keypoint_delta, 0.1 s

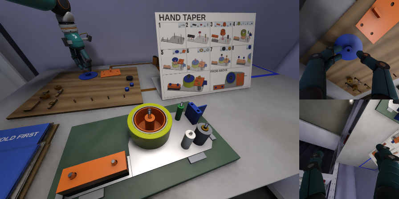R 331 -20 6, 26 94 22, -66 0 75, 126, tips 0 -75 146, 12 74 147, -12 74 147. L -325 199 496, 2 100 0, 84 -2 -54, 35, tips 0 27 146, 12 -25 147, -12 -25 146. Base. Head 28 40. Camera 255, 0 64 77, 100 0 0

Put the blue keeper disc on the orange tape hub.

R500500500 L500505500503500499495499504t500500500i500500499m500500500 B500500500 E500500
